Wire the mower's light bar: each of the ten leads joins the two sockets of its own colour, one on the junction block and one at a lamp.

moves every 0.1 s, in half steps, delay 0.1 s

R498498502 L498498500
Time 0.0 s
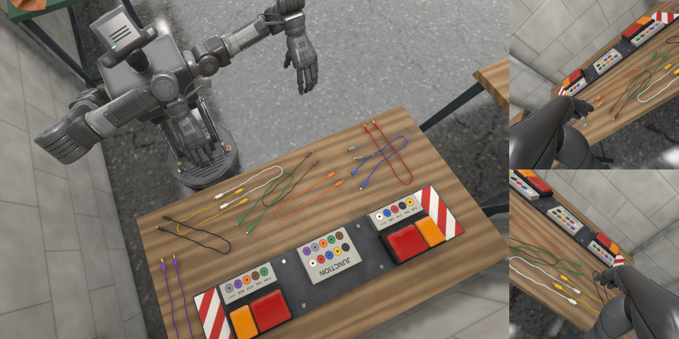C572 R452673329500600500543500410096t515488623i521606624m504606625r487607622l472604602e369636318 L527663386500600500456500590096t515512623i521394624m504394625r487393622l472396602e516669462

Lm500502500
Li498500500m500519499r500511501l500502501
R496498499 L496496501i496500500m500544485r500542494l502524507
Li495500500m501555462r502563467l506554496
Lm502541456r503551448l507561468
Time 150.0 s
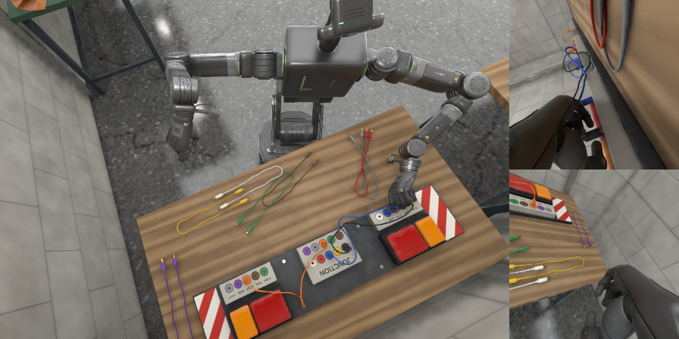C572 R437687332500600500458500409015t517526606i517568608m506543574r490540567l478539560e420678416 L634724286539536415590504544012t517472607i517434608m506457574r490460566l478461559e691689391

L500478500516502498500
hold
L500496500504500501500
hold
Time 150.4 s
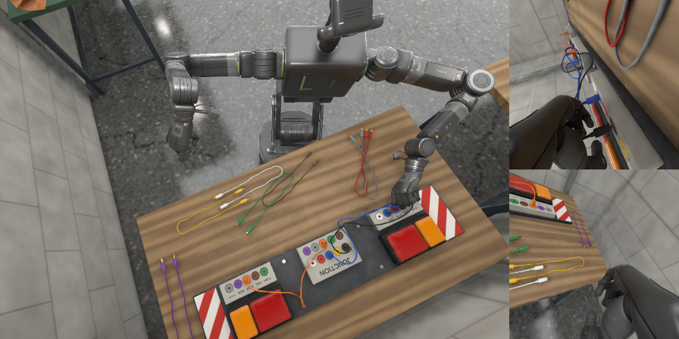C572 R437687332501600500458500409015t517526606i517568608m506543574r490540567l478539560e420678416 L634722286539542418590500543011t517472607i517434608m506457574r490460566l478461559e691686391

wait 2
Lt500498500i500503500
L500500502t500496500i500505500
Lt500496500
L500498502t500497500i501505500
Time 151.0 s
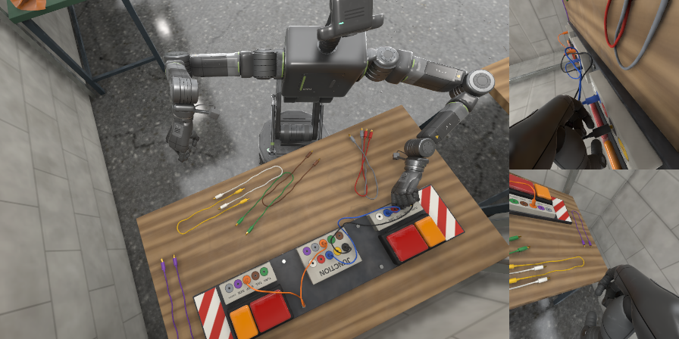C572 R437687332501600500458500409015t517526606i517568608m506543574r490540567l478539560e420678416 L634722286539542418590500543007t517469607i518437608m506457574r490460566l478461559e691686390

Lt500498500i501505500
L502498502t500498500i501505500
Lt500502499i500501499
Lt501490494i502511493m500500498r500500499l500499499
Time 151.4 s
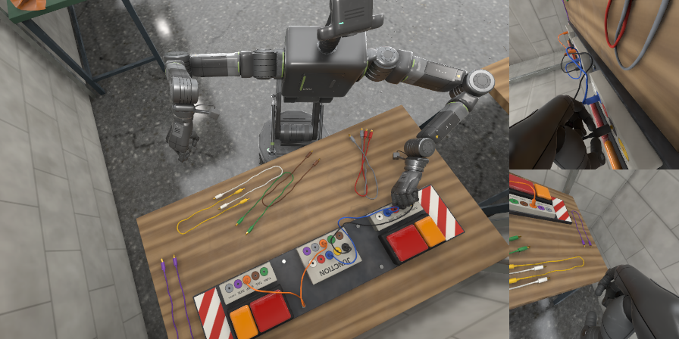C572 R437687332501600500458500409015t517526606i517568608m506543574r490540567l478539560e420678416 L634722286539542418590500543003t517467607i519441609m506456575r490460566l478461559e691686390

Lt503479487i504520486m500500497r500500497l501499498
Lt504473482i506524481m500500497l501499497
Lm500500497r500500497
L500506500497500506500t504477485i505522484m500500497r500500497l501500498
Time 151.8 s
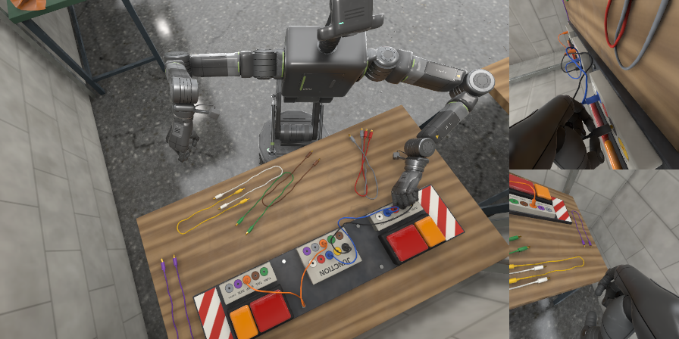C572 R437687332501600500458500409015t517526606i517568608m506543574r490540567l478539560e420678416 L634722286539542418590500543000t517465605i519443607m506456571r490460563l479460556e691686390

L500512500497500510500t503481489i504519488m500500497l500500498
L502518502498500512500t504481488i504518489m500500497r500500497l500500498
L504522503501500510500t505479487i504520487m500500497l500500498
L504522503t506477484i505522484m500500497r500499497l500499498
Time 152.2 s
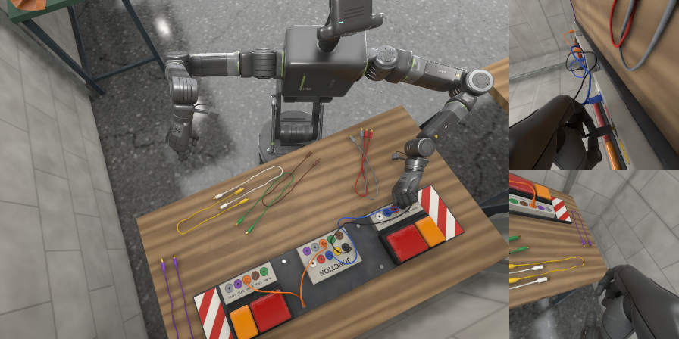C572 R437687332501600500458500409015t517526606i517568608m506543574r490540567l478539560e420678416 L634721286536542417590508543000t515462605i519446606m506456567r490460560l479460554e691687391

Lt507474481i506524481m500500497l500499498
Li506525481m500500497r500499498l500499498
Lm500499498r500499498
Ll500499499
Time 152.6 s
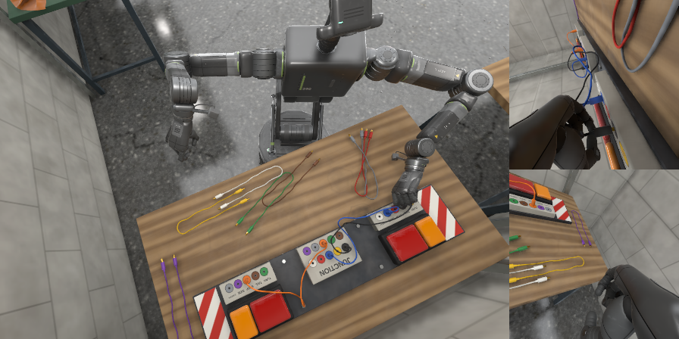C572 R437687332501600500458500409015t517526606i517568608m506543574r490540567l478539560e420678416 L634721286535542417590509543000t515460604i519446606m506456563r490458557l478459552e691687392

hold
Li506525481m500499499r500499499
L504526503502500500500
L506530503501500504500
L508532503501498508500
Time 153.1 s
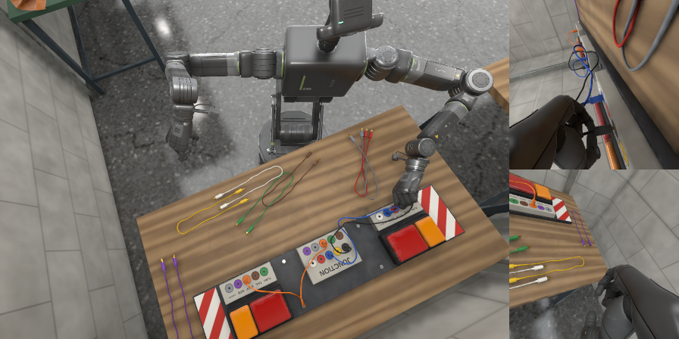C572 R437687332501600500458500409015t517526606i517568608m506543574r490540567l478539560e420678416 L634721285535542416590511542000t515459604i519446606m506455562r490457556l478458551e691688392

L508536503501498508500
L506536503501500506500
L506536503
hold
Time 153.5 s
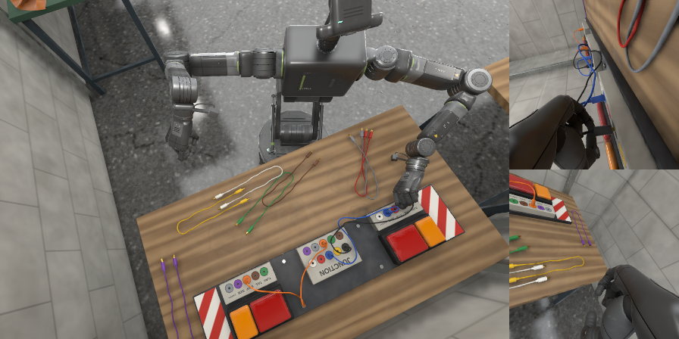C572 R437687332501600500458500409015t517526606i517568608m506543574r490540567l478539560e420678416 L634722285532542415589516542000t515458603i519446606m506455562r490457556l478458551e692689393

hold
L508538501
L508538501504498501500
L508542503504498503500
L508544503503500504500
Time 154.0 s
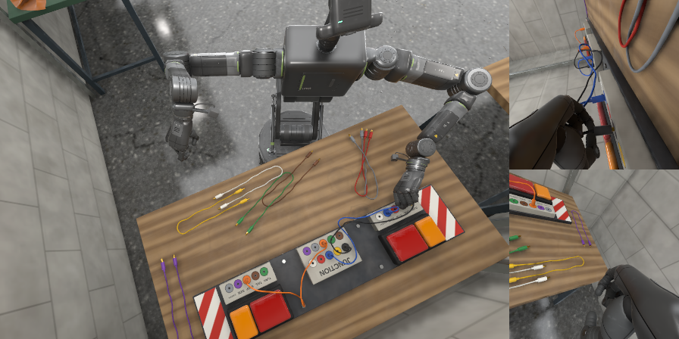C572 R437687333501600500458500409015t517526606i517568608m506543574r490540567l478539560e420678416 L634722285532542415589517542000t515458603i519446606m506455562r490457556l478458551e692689393

hold
hold
hold
L510544501
hold
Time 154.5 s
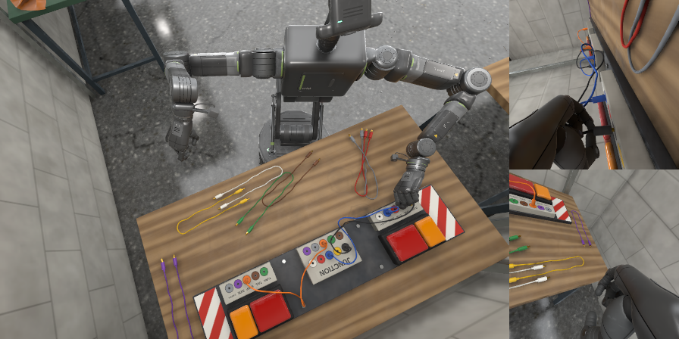C572 R437687332501600500458500409015t517526606i517568608m506543574r490540567l478539560e420678416 L634722285531543415589519542000t514458603i519445606m506455562r490457556l478458551e692689394

L510546503504498503500
L508548503503498504500
L508548503504500503500
L503502496500500498500t507480485
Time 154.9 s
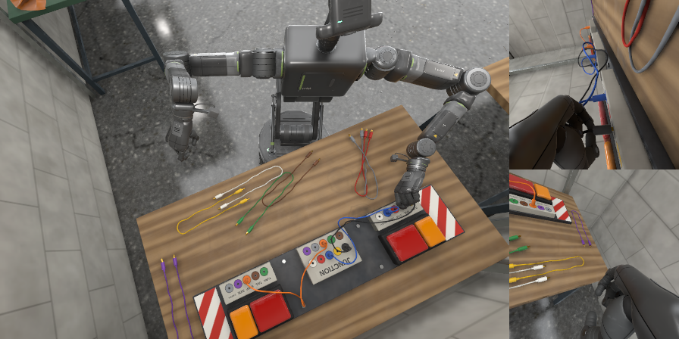C572 R437687332501600500458500409015t517526606i517568608m506543574r490540567l478539560e420678416 L635723285530543415588522542000t515456602i519445606m506454562r490457556l478458551e692690394

hold
Lt506479484i506526481
Lt506477482
Lt506477481i506525480
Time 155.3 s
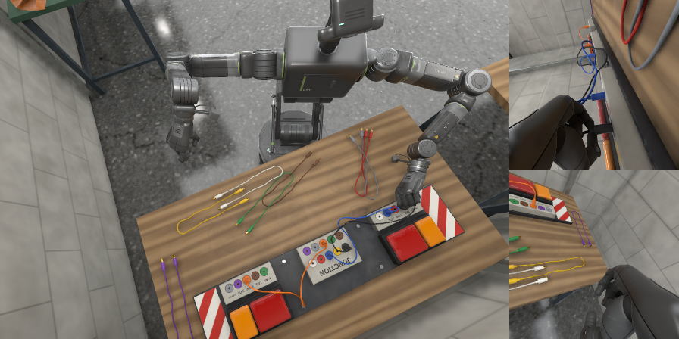C572 R437687332500600500458500409015t517526606i517568608m506543574r490540567l478539560e420678416 L635722284530543415588521542000t516457604i519449606m506455562r490457556l478458551e692689394

L499508506503500494500t506476481i506525479
L498520512508500485500t506475480
L498524514511500477500
L496518512511500477500i506526478
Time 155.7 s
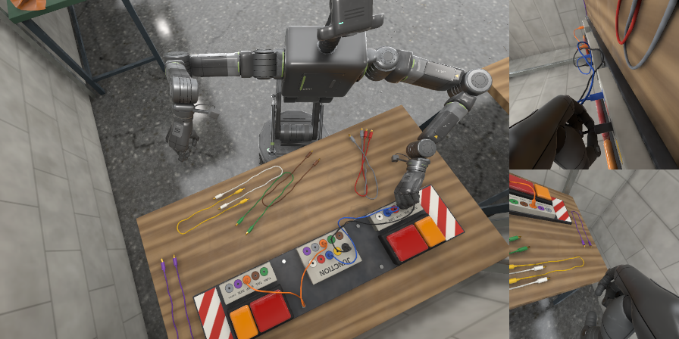C572 R437687332501600500458500409015t517526606i517568608m506543574r490540567l478539560e420678416 L636722285534542416589514543000t516457605i519448607m506455562r490457556l478458551e692689393

R502500500 L496516512510502483500i507526477
L496516512
hold
hold
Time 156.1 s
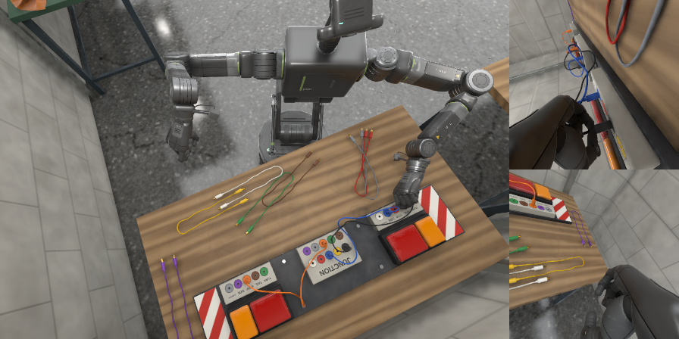C572 R437687332501600500458500409015t517526606i517568608m506543574r490540567l478539560e420678416 L636722285538542417590504543000t516457605i519448608m506455562r490457556l478458551e691687392

hold
Lt505482487i505519484m500500502r500500502l501501501
Lt502500496i501502495m500502506r500502506l501502505
Lt501514501i498486500m500503508r500502505l500501505
Lt501518503i498484500m500501506r500502507l500502506
L497514510t501519504i498485500m500500505
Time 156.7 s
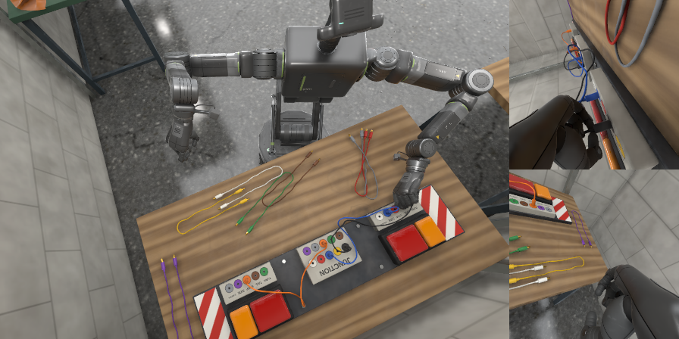C572 R437687332501600500458500409015t517526606i517568608m506543574r490540567l478539560e420678416 L635724286537543418590504543006t517468606i518436608m506457569r490460562l478460556e691688392

Lt500510501m500499506r500500504l501501503
Lt500502499i500499500m500500504
L500498500t499498499i500502500
L500488502
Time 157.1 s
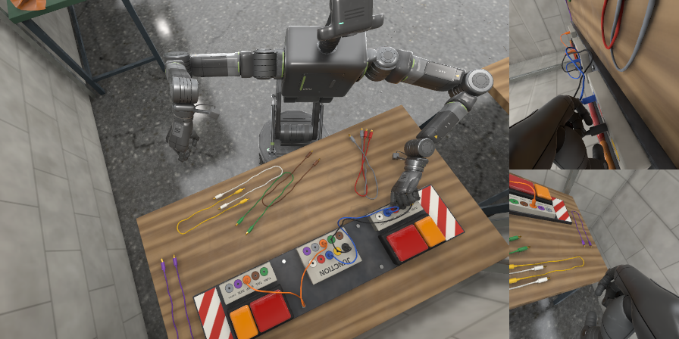C572 R437687332501600500458500409015t517526606i517568608m506543574r490540567l478539560e420678416 L635724287537543418590503543017t517476607i517431607m506457574r490460566l479461559e691688392

L497476506t500498500
L494464515
L490456527
L482452546
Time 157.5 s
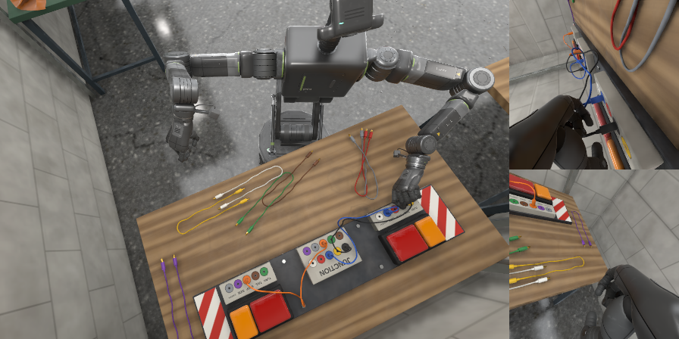C572 R437687332501600500458500409015t517526606i517568608m506543574r490540567l478539560e420678416 L634719288537543418590503543015t517474607i517432607m506457574r490460566l479461559e692687393

L476452561
L491434553
L514414532504498503500
L537414523515494506500
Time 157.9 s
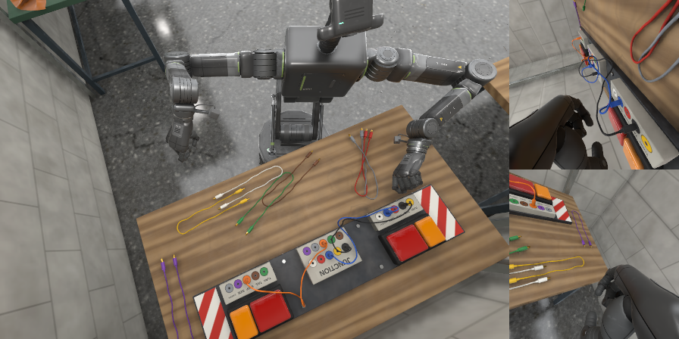C572 R437687332501600500458500409015t517526606i517568608m506543574r490540567l478539560e420678416 L631707299537543418590504543015t517474607i517432607m506457574r490460566l479461559e693684399

L551428525527492512500
L555446529534492517500
L554456531536492519500
L554466531536492519500
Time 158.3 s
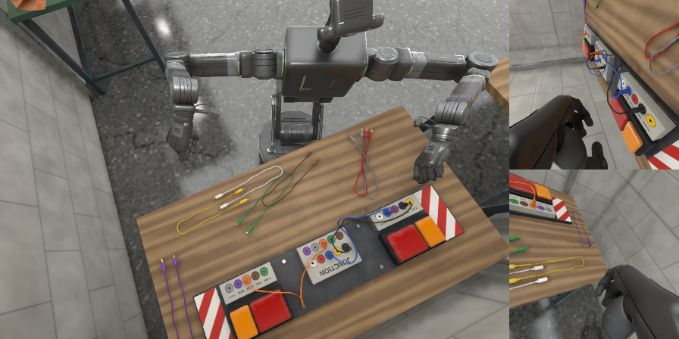C572 R437687332501600500458500409015t517526606i517568608m506543574r490540567l478539560e420678416 L641693305537560429588503548015t517474607i517432607m506457574r490460566l479461559e694682405

L555472529536492519500
L553478529536492519500
L553480529536490519500
L551484527534490521500
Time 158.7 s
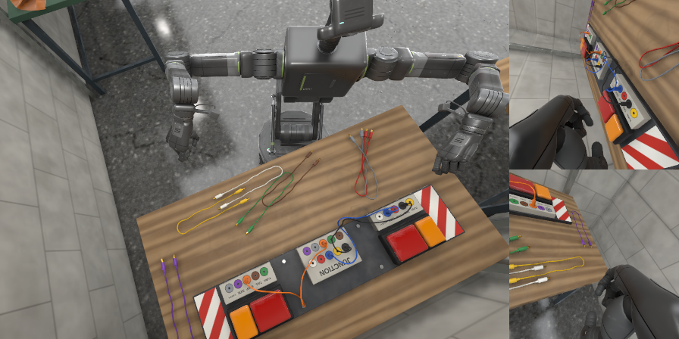C572 R437687332501600500458500409015t517526606i517568608m506543574r490540567l478539560e420678416 L654688313530582452584502554015t517474607i517432607m506457574r490460566l479461559e695681407

L549486525534490521500
L549490525534490521500
L547490522532490520500
L546494520531490522500
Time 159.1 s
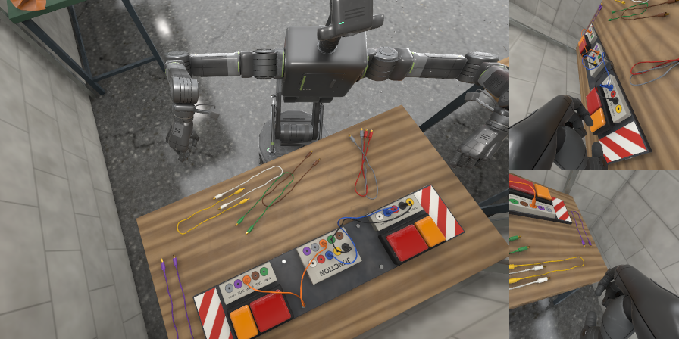C572 R437687332501600500458500409015t517526606i517568608m506543574r490540567l478539560e420678416 L663686319518595474580501560015t517474607i517432607m506457574r490460566l479461559e694680406

L542496518531490522500
L534498515531490522500
L525500509529492522500
L515500506520494515500
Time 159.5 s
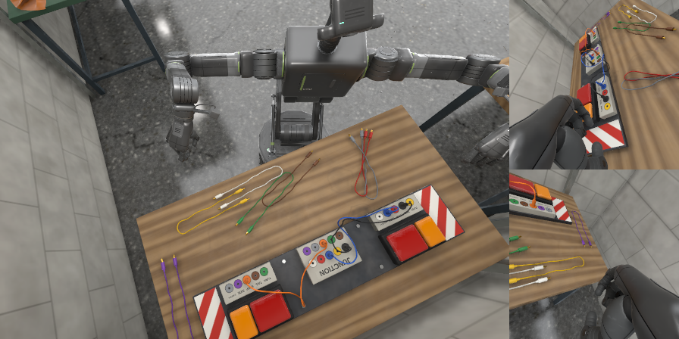C572 R437687332500600500458500409015t517526606i517568608m506543574r490540567l478539560e420678416 L670686323502600496575501566015t517474607i517432607m506457574r490460566l479461559e694679402

hold
hold
hold
hold
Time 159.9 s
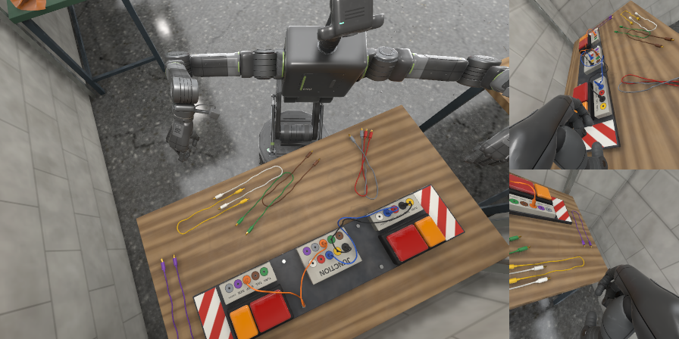C572 R437687332500600500458500409015t517526606i517568608m506543574r490540567l478539560e420678416 L671686323500600500575500567015t517474607i517432607m506457574r490460566l479461559e694679401

hold
B503494500
B508482500
B515469500
B521457499
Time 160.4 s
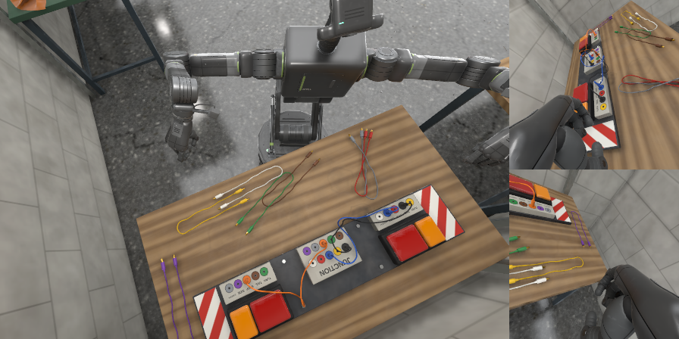C572 R436686331500600500458500409015t517526606i517568608m506543574r490540567l478539560e417678415 L669687323500600500575501567015t517474607i517432607m506457574r490460566l479461559e691679400

B525449499
B526445499
B526444499
B524449499
